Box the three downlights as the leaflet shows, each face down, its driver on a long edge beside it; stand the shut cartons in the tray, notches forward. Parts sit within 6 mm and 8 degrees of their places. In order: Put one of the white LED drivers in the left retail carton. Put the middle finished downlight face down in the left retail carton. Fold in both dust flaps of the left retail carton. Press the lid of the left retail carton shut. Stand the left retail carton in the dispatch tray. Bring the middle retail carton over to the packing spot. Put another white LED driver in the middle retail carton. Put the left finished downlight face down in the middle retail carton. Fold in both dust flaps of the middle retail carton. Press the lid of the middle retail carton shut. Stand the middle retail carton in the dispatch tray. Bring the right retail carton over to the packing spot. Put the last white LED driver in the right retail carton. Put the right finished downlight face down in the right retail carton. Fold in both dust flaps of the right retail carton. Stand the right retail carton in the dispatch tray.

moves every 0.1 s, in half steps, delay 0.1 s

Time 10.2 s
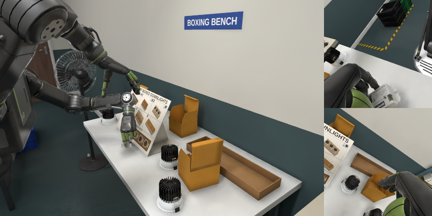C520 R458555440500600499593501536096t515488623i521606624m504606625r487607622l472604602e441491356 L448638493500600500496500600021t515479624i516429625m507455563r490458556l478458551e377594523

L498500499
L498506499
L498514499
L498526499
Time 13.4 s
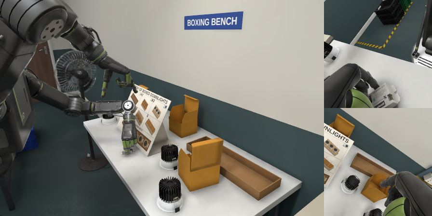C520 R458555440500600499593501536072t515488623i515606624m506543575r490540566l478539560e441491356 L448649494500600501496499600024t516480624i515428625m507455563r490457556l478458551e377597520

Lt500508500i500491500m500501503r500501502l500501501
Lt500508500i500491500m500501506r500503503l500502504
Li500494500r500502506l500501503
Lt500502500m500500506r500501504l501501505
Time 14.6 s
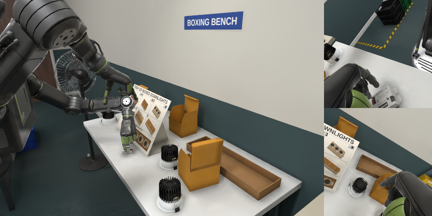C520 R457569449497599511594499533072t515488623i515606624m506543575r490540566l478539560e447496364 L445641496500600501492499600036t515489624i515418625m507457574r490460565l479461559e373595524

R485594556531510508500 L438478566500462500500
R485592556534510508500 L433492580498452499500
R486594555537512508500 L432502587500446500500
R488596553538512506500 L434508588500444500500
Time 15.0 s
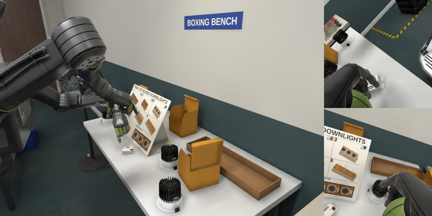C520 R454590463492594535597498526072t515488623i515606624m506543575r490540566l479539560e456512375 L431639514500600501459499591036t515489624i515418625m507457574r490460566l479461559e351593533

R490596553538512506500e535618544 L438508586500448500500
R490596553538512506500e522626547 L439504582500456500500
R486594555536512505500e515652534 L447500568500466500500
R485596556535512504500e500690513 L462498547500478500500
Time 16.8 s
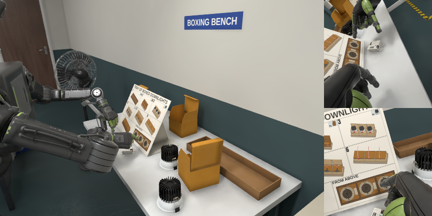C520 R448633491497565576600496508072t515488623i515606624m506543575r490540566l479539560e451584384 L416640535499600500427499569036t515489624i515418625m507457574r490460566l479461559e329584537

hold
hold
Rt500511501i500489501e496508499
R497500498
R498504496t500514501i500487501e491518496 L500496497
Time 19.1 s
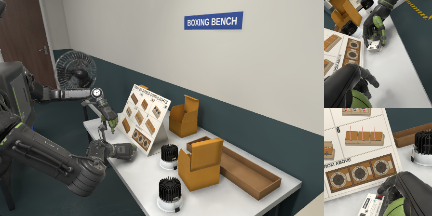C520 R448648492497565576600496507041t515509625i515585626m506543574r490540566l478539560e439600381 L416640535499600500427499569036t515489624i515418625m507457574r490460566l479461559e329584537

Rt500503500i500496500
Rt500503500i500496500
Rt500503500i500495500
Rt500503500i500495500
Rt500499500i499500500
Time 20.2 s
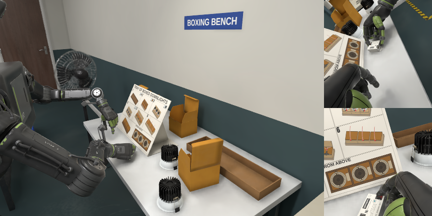C520 R448648491497565576600496507029t515516624i515577625m506543571r490540563l479540557e439600381 L416640535499600500427499569036t515489624i515418625m507457574r490460566l479461559e329584537

R500452497t502521496m500500497r500500497l500500498
R500428497i503479495m500500497l500500498e526474499
R500408497m500500497r500501497l500501498e532464501
R498394499e534458505
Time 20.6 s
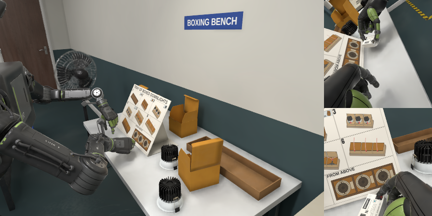C520 R448635491497565576600496507029t515516624i515576625m506544567r490540559l479540554e444595380 L416640535499600500427499569036t515489624i515418625m507457574r490460566l479461559e329584538

R498388499m500500497r500501498l500501498e531456508
R498386499e529454512
R498386499e529450514
R498390499i502479496m500501499r499501499l500501499e527450518
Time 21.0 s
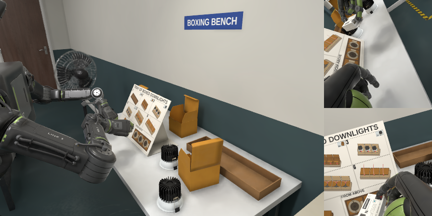C520 R448611491497565576600496507029t515516624i515576625m506544564r490541557l478541552e451585382 L416640535499600500427499569036t515489624i515418625m507457574r490460566l479461559e329584537

R498400499e521454518
R497422498e515464514
R498450496r500502499e510476510
R500474497
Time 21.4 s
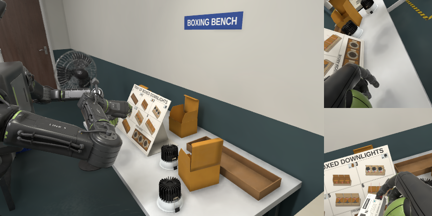C520 R448592491497565576600496507029t515516624i515576625m506544563r490542556l478542551e455577385 L416640535499600500427499569036t515489624i515418625m507457574r490460566l479461559e329584538

hold
hold
hold
hold
hold
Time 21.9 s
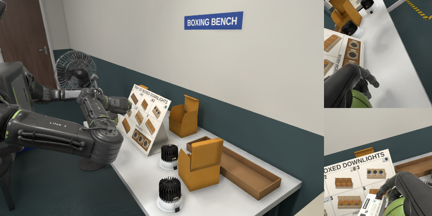C520 R448590491497565576600496507029t515516624i515576625m506544563r490543556l478542551e455576385 L416640535499600500427499569036t515489624i515418625m507457574r490460566l479461559e329585538

B504498506
B511493517
B519488530
R508500496502500501500 B526485541
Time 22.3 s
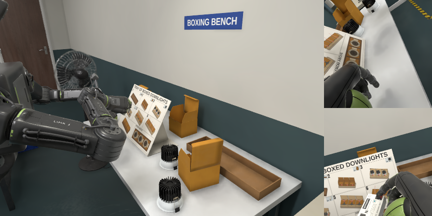C520 R448590494495565576599496511029t515516624i515576625m506544563r490543556l478542551e458576387 L414640536500600500425500566036t515489624i515418625m507457574r490460566l479461559e328585537

B533482551
B538478559
B543476567
B547475572
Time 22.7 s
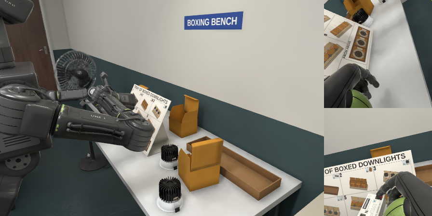C520 R452590508480564574596496529029t515516624i515576625m506544563r490543556l478542551e483576406 L411640543499600500414499551036t515489624i515418625m507457574r490460566l479461559e326585527

B549474575
B550473577
B549473576
B547474572
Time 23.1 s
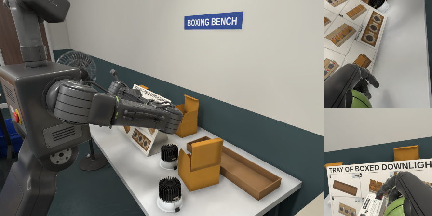C520 R453590525466564568588496548029t515516624i515576625m506544563r490543556l478542551e501576426 L406640550499600500405499532036t515489624i515418625m507457574r490460566l479461559e325585518

B543476567
B539479561
B533482552
B528484543
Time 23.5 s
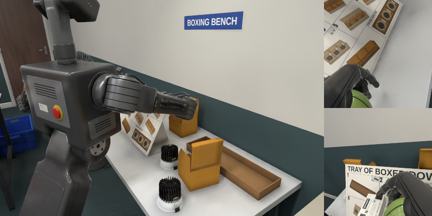C520 R451590541452564559575496566029t515516624i515576625m506544563r490543556l478542551e519576460 L399640556499600500401499511036t515489624i515418625m507457574r490460566l479461559e327584506

B520488532
B512493520
B505497508
hold
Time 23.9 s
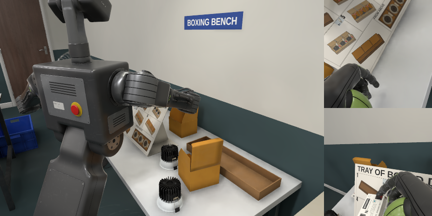C520 R449590547448564556571496571029t515516624i515576625m506544563r490543556l478542551e523576470 L396640558499600500400499504036t515489624i515418625m507457574r490460566l479461559e328584503

hold
hold
hold
R519492494498504498500
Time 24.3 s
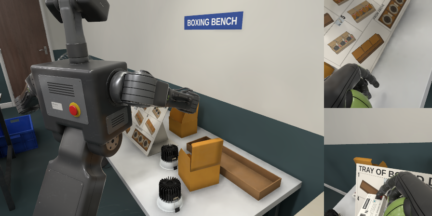C520 R448590546448564556571496571029t515516624i515576625m506544563r490543556l478542551e523576470 L396640558499600500400499504036t515489624i515418625m507457574r490460566l479461559e328585503

R533484483495508495500
R551474462488520490500
R566468445480532484500e510464510
R570466427473540481500e504448520
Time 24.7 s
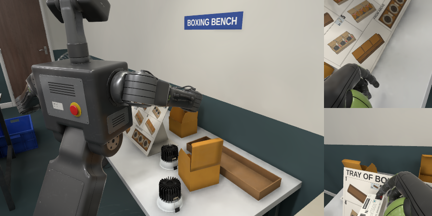C520 R459586539461573556580497560029t515516624i515576625m506544563r490543556l478542551e526572470 L396640558499600500400499504036t515489624i515418625m507457574r490460566l479461559e328585503

R568468418469544480500e506414527
R558474420468540484500e510360526
R554478427469536488500e513334512 Le502504502
R557478424469540488500e505340497
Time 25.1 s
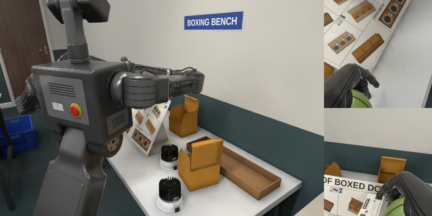C520 R473581523485587547594497535029t515516624i515576625m506544563r490543556l478542551e529546473 L396640558499600500400499504036t515489624i515418625m507457574r490460566l479461559e328585503

R561478415465544491500e502358481
R568480407460548494500e503378469
R567484405459548499500e507400458
R567488403460548503500e512406444
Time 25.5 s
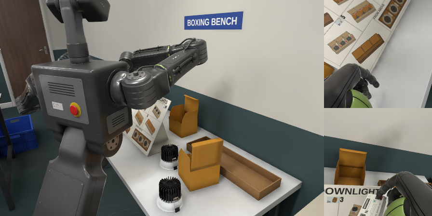C520 R488578503501597524600498503029t515516624i515576625m506544563r490543556l478542551e531520467 L396640558499600500400499504036t515489624i515418625m507457574r490460566l479461559e328585503

R568494401458550505500e515414435
R568498401459552509500e515424429
R569504403460552515500e518438422
R569512403463552516500e519450420
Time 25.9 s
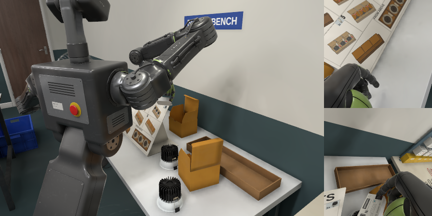C520 R502578481498600494594500466029t515516624i515576625m506544563r490543556l478542551e535503451 L396640558499600500400499504036t515489624i515418625m507457574r490460566l479461559e328585503

R566520402463552520500e532480423
R565530402466552524500e555520423
R565542406469552527500e568552420
R562558409471550529500e569574415
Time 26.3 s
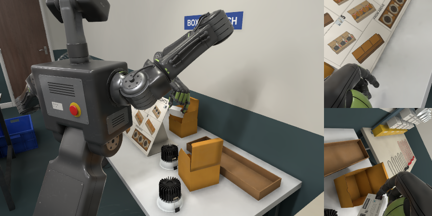C520 R513583462478595477577502436029t515516624i515576625m506544563r490543556l478542551e542503437 L396640558499600500400499504036t515489624i515418625m507457574r490460566l479461559e328585503

R553572417475548528500e564590416
R543584427481544527500e547588426
R532590442485538524500e533580444
R522586458490528519500e524578458
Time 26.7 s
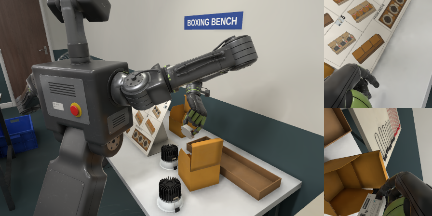C520 R524602444447581475546503411029t515516624i515576625m506544563r490543556l478542551e557525416 L396640558499600500400499504036t515489624i515418625m507457574r490460566l479461559e328585503

R511566475494518511500e515564474
R505540487497510505500e507540486
hold
R500502498500502500500
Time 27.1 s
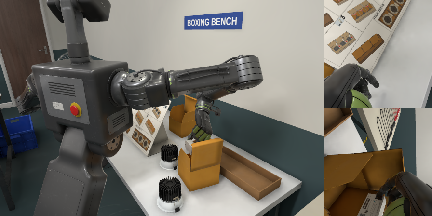C520 R525612440440576478538503407029t515516624i515576625m506544563r490543556l478542551e559535413 L396640558499600500400499504036t515489624i515418625m507457574r490460566l479461559e328585503

hold
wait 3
R498498498
R496498499
hold
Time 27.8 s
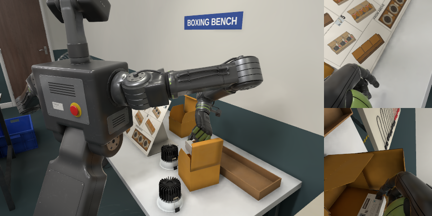C520 R525612440439577478537503407029t515516624i515576625m506544563r490543556l478542551e559535413 L396640558499600500400499504036t515489624i515418625m507457574r490460566l479461559e328585503

Rt501521496
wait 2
R499504496
R497512495500500502500
R494526493498500502500e502516508
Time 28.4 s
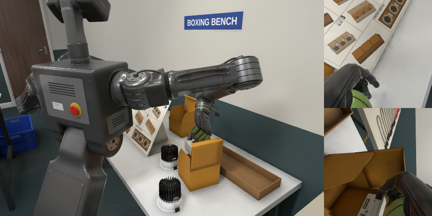C520 R525613440439576478537503407029t515516624i515576625m506544563r490543556l478542551e559535413 L396640558499600500400499504036t515489624i515418625m507457574r490460566l479461559e328585503

R494540491498500502500e503528505
R495550487e503534503
R495554485e501536506
R495554487e501534506
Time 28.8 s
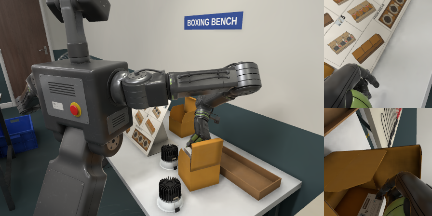C520 R523621439438575477537502407029t515516624i515576625m506544563r490543556l478542551e559540414 L396640558499600500400499504036t515489624i515418625m507457574r490460566l479461559e328585503

R493552487e499532506 Le500502498
R493550487e499534504
R494546489e498532502
R494542491e498526509
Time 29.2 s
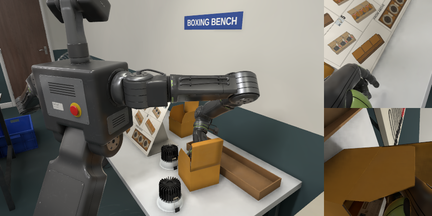C520 R522634436438575477537502407029t515516624i515576625m506544563r490543556l478542551e559550416 L396640558499600500400499504036t515489624i515418625m507457574r490460566l479461559e328585503

R492536493e498522509
R495530495e498518509
R495522495e498512509
R497516497
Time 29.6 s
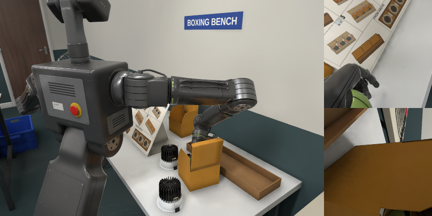C520 R521642435438575477537502407029t515516624i515576625m506544563r490543556l478542551e559554418 L396640558499600500400499504036t515489624i515418625m507457574r490460566l479461559e328585503

R498510498
hold
hold
Rt500518497i502482497 Lt500503500i499496500
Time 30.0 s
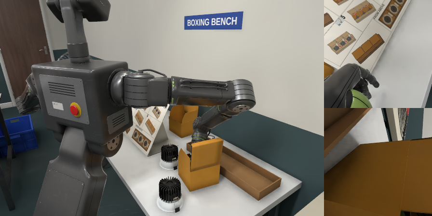C520 R520644434438575477537502407029t514516624i515576625m506544563r490543556l478542551e559554419 L396640558499600500400499504036t515489624i515418625m507457574r490460566l479461559e328585503

Rt500508499i501492499 Lt500515500i499484500
Rt500499500i500501500 Lt500519500i500483500
Rt500497500i500503500 Li500487499
Rt500495500i500504500 Lt500506500
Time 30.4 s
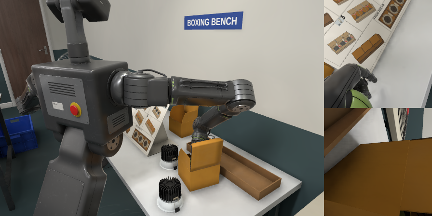C520 R520644434438575477537502407032t514515624i515578626m506544563r490543556l478542551e559554419 L396640558499600500400499504061t515505624i515402625m507457574r490460566l479461559e328585503

Rt500494500i500506500m500499504r500498504l500499503 Li500498500
Rt501496500m500500506
Ri500502500m500500507r500498507l501498506
Rm500500506l500499503
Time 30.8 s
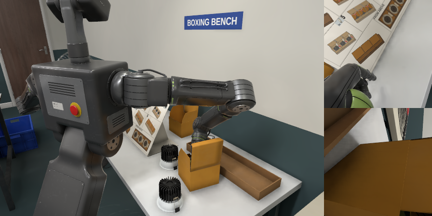C520 R520644434438575477537503407040t515509624i515584626m506544568r490541559l478541554e559554419 L396640558499600500400499504065t515508624i515398625m507457574r490460566l479461559e328585503

R502494498m500499505r500500504l500500503 L510494488500504500500
R502484500t500501500r500500502l500500502 L525490474502508500500
R504468501t500501500m500500502r500500502 L547486453504514499500
R507452505r500500502 L567480432504524499500
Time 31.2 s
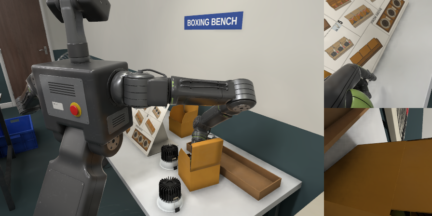C520 R521640435438575477537503407039t515510624i515584626m506543574r490541564l478540558e559553417 L402638552500600501401499511065t515508624i515399625m507457574r490460566l479461559e328585503

R508438507l501500501 L581476421506532499500
R508426510 L586474416506538499500
R510416516500498500500 L587474413508542498500
R507412523500496500500l500499501 L589474413507546496500
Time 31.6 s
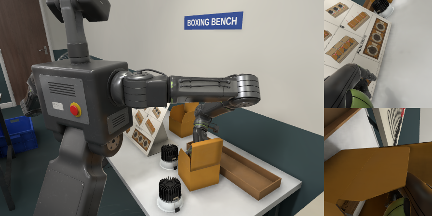C520 R523625438439576478538503407039t515510624i515584626m506543574r490541566l479540559e560547412 L420633534501600506407499538065t515508624i515399625m507457574r490460566l479461559e335590506

R503414534502484498500 L588476415507548494500
R498416548503468493500 L586474416507550494500
R493422561506452489500e490446578 L586474414505552495500
R490430566510440488500e479422593 L586474416505552493500
